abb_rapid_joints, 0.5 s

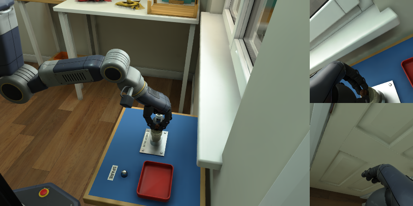R joints 1 34 -9 103 0 -100 8, 533 -162 1025, 0 0 -100, 100 0 0, 96, tips 15 -12 123, 21 106 124, 4 106 125, -13 107 122, -28 104 102. L joints 24 4 -2 99 -8 -67 13, 450 375 839, 0 0 -100, -82 -57 0, 8, tips 16 -35 124, 23 -59 125, 6 -58 125, -10 -40 62, -21 -40 56. Torso joints 640. Base. Camera 674 -67 1325, -37 69 -62, 87 49 3
T_ROB_R: MoveAbsJ [1.3,34.0,-8.6,103.5,0.3,-100.4,7.6], vmax, fine, tool0;
T_ROB_R: g_MoveTo 96.0;
T_ROB_R: Set_thumb [14.9,-12.0,123.1];
T_ROB_R: Set_index [21.1,105.6,124.2];
T_ROB_R: Set_middle [3.9,106.3,125.3];
T_ROB_R: Set_ring [-12.5,106.7,121.6];
T_ROB_R: Set_little [-28.2,104.3,102.2];
T_ROB_L: MoveAbsJ [24.4,4.1,-1.6,99.1,-7.8,-67.1,12.6], vmax, fine, tool0;
T_ROB_L: g_MoveTo 8.1;
T_ROB_L: Set_thumb [15.6,-35.5,123.9];
T_ROB_L: Set_index [23.4,-59.1,125.3];
T_ROB_L: Set_middle [5.9,-58.1,125.5];
T_ROB_L: Set_ring [-10.0,-40.1,62.4];
T_ROB_L: Set_little [-21.0,-39.5,56.4];
Set_torso [639.8];
Set_base [0.0,0.0,0.0];

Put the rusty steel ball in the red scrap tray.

T_ROB_L: MoveAbsJ [19.6,6.4,-5.0,100.4,-12.2,-71.9,20.3], vmax, fine, tool0;
T_ROB_L: g_MoveTo 0.0;
T_ROB_L: Set_thumb [15.4,-45.4,121.0];
T_ROB_L: Set_index [22.4,-53.8,123.5];
T_ROB_L: Set_middle [5.9,-52.1,122.4];
T_ROB_L: Set_ring [-10.0,-40.5,57.8];
T_ROB_L: Set_little [-21.0,-40.1,52.7];
Set_base [0.0,0.1,0.0];
